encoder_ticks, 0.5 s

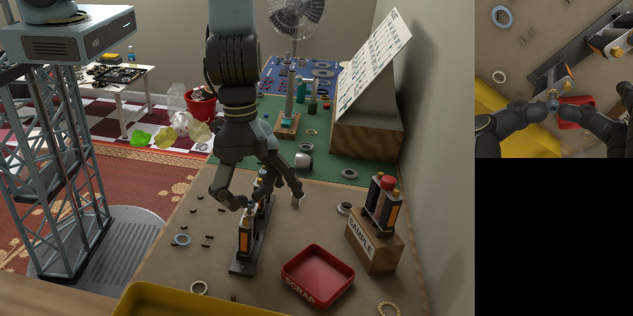R joints 5 53 -37 112 68 28 -130, 597 -369 906, 13 -11 -99, 76 64 3, 12, tips 0 -20 158, 30 95 176, 0 16 160, -30 97 176. Torso joints 621. Base. Camera 635 -916 1359, -10 84 -54, 99 12 0
2103,2647,1626,3320,2827,2370,564,12,0,-20,158,30,95,176,0,16,160,-30,97,176,621,0,0,2048

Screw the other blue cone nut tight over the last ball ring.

2107,2660,1635,3319,2844,2362,562,0,0,-16,156,30,95,176,0,10,157,-30,97,176,620,0,0,2048
